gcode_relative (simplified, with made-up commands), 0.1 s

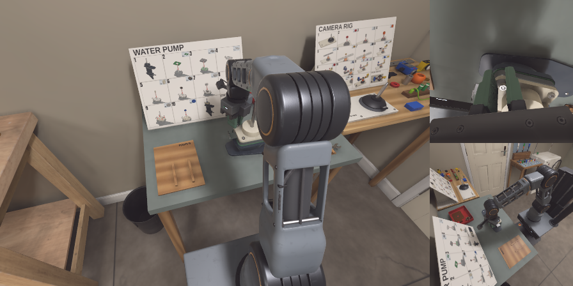R 517 -52 98, 0 0 -100, 46 -89 0, 15. Base. Head -14 49. Camera 16 147 590, 64 -16 -75, -25 -97 0

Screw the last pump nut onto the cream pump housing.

G91 G1 X-2.4 Y2.5 Z0.1 A0.0 B0.5 C12.7 S15.1
